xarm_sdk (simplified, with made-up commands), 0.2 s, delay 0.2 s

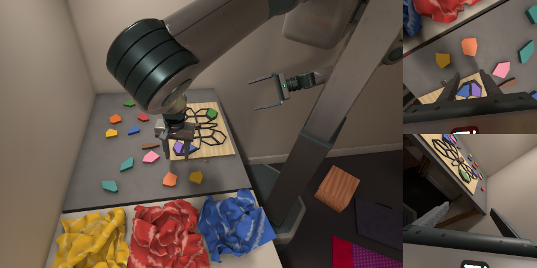R 233 -85 57, 74 54 -41, 65 -39 66, 128. L 261 461 42, 1 -4 -100, 86 52 -1, 61. Base. Camera -126 853 691, 42 -59 -69, -78 -62 5
right.set_servo_cartesian([232.7, -85.0, 56.7, 121.7, -39.6, 104.8])
right.set_gripper_position(850)
left.set_servo_cartesian([260.6, 461.2, 42.3, -179.4, 2.4, 121.1])
left.set_gripper_position(403)
base.move(0.0, 0.0, 0.0)

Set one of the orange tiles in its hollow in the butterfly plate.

right.set_servo_cartesian([232.5, -85.0, 56.8, 121.7, -39.6, 104.8])
left.set_servo_cartesian([229.9, 533.3, 25.6, -180.0, 0.4, 123.8])
base.move(-0.1, -0.1, 0.0)
